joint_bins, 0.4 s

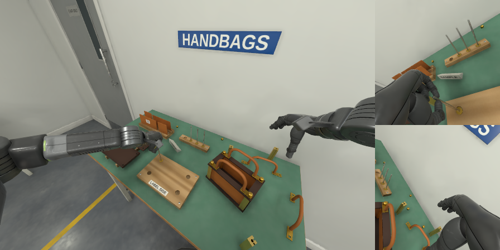R joints 119 80 -98 131 -111 72 -126, 422 -306 1104, 17 0 -98, 98 0 17, 96, tips 15 -12 123, 21 106 124, 4 106 125, -13 107 122, -28 104 102. L joints 91 51 -103 109 47 -50 62, 525 175 921, 10 -3 -99, -96 26 -10, 0, tips 18 -35 106, 19 -55 108, 6 -45 62, -11 -43 56, -22 -41 51. Torso joints 304. Base. Camera 95 3 1409, 79 4 -61, 4 -100 0

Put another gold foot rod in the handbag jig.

128 128 128 128 128 128 128 255 128 128 128 128 128 128 128 128 128 128 128 128 128 128 128 128 128 128 128 128 128 128 22 128 130 128 127 122 127 128 129 135 128 130 131 128 130 132 128 128 128 128
